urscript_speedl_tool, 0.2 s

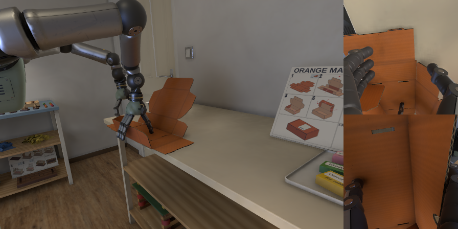R -180 301 904, -8 99 -6, -81 -10 -57, 126, tips 0 -75 145, 23 74 147, 0 74 147, -23 76 147. L -269 274 1173, 14 98 -16, 88 -5 47, 92, tips 0 56 145, 23 -54 147, 0 -54 147, -23 -54 146. Base. Camera 326, -2 24 97, 100 7 0

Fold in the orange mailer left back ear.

speedl(in_tool([0.000, 0.000, 0.000, 0.00, 0.00, 0.00]), a=5) # right
rq_move(21) # right
set_thumb([0.000, 0.000, 0.000]) # right
set_index([0.000, 0.000, 0.000]) # right
set_middle([0.000, 0.000, 0.000]) # right
set_ring([0.000, 0.000, 0.000]) # right
speedl(in_tool([-0.038, 0.125, 0.017, 0.00, 0.00, 0.00]), a=5) # left
rq_move(70) # left
set_thumb([0.000, 0.000, 0.000]) # left
set_index([0.000, 0.000, 0.000]) # left
set_middle([0.000, 0.000, 0.000]) # left
set_ring([0.000, 0.000, 0.000]) # left
set_base([0.000, 0.000, 0.00])
